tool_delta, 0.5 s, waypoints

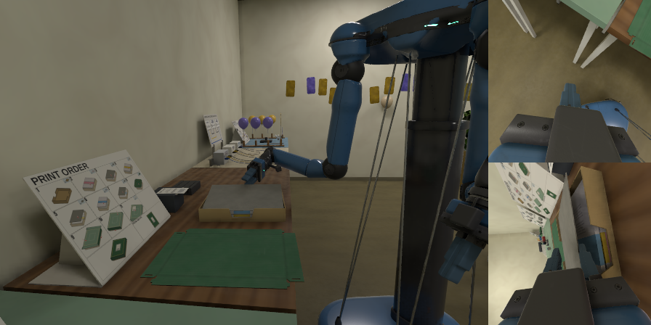R -3 305 1111, -56 39 -74, 3 89 45, 36. L 345 290 421, -50 86 -12, -23 0 97, 0. Base. Camera 395, -1 19 98, 100 4 0

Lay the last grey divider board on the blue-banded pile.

R512531480494500497499 L500500500 B500500500
